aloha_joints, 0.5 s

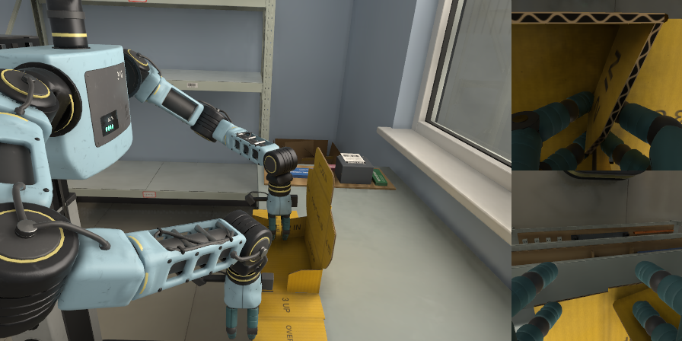R joints 54 62 -82 109 76 -63 -44, 402 -206 812, 0 25 -97, -1 97 25, 60, tips 18 -38 131, 19 38 131, -19 38 131, -19 -38 131. L joints 50 24 -68 81 52 -86 -39, 491 100 797, 3 0 -100, 0 100 0, 0, tips 18 5 130, 19 -8 130, -19 -5 130, -19 8 130. Torso joints 721. Base. Camera 411 -719 1331, 1 92 -38, 100 0 3
[0.870, 0.411, -1.191, 1.411, 0.912, -1.502, -0.678, 0.00, 0.018, 0.005, 0.130, 0.019, -0.008, 0.130, -0.019, -0.005, 0.130, -0.019, 0.008, 0.130, 0.943, 1.076, -1.426, 1.906, 1.333, -1.103, -0.775, 0.53, 0.018, -0.038, 0.131, 0.019, 0.038, 0.131, -0.019, 0.038, 0.131, -0.019, -0.038, 0.131, 0.721, 0.000, 0.000, 0.000]

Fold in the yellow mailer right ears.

[0.858, 0.406, -1.200, 1.392, 0.895, -1.471, -0.678, 0.00, 0.019, -0.009, 0.123, 0.019, 0.013, 0.119, -0.019, 0.015, 0.118, -0.019, -0.012, 0.119, 1.035, 0.737, -1.423, 1.557, 1.306, -1.224, -0.773, 0.54, 0.019, -0.038, 0.131, 0.019, 0.038, 0.131, -0.019, 0.038, 0.131, -0.019, -0.038, 0.131, 0.720, 0.000, 0.000, 0.000]
